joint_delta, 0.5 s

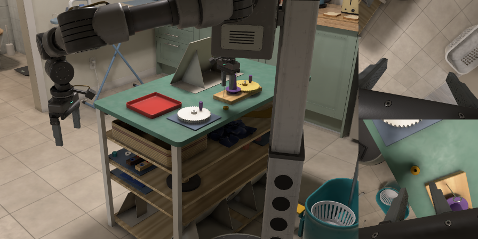R joints 27 85 -97 119 -23 -31 -126, 158 -495 122, 0 -1 -100, 76 -65 1, 40. L joints 82 34 -105 82 -70 -3 138, 558 299 234, 0 0 -100, 0 100 0, 110. Torso joints 947. Base. Camera -56 1351 846, 21 -87 -44, -97 -23 -1

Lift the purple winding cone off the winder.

R528613519511470597495500 L504501501504496501503500 T496 B500500500
